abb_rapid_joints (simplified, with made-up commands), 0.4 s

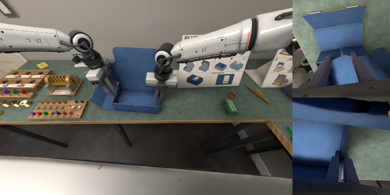R joints 108 11 -122 89 -70 64 -110, 466 -40 896, 1 -1 -100, -3 -100 1, 10. L joints 112 44 -123 99 -69 64 -47, 478 201 930, 1 -18 -98, 100 -3 1, 54. Torso joints 371. Base. Head 4 53. Camera 143 4 1332, 60 4 -80, 7 -100 0
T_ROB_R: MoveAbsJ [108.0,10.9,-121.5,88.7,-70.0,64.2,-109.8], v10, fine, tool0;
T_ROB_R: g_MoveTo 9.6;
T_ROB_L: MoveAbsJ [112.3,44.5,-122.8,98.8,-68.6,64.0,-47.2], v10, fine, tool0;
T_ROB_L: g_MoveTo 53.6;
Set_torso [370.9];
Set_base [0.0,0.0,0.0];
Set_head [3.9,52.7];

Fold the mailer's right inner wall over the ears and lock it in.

T_ROB_R: MoveAbsJ [107.8,10.4,-121.5,88.3,-70.0,64.0,-109.5], v10, fine, tool0;
T_ROB_R: g_MoveTo 0.3;
T_ROB_L: MoveAbsJ [111.9,44.5,-123.1,98.8,-68.8,63.6,-47.2], v10, fine, tool0;
Set_base [0.1,0.1,0.0];
Set_head [3.9,52.6];
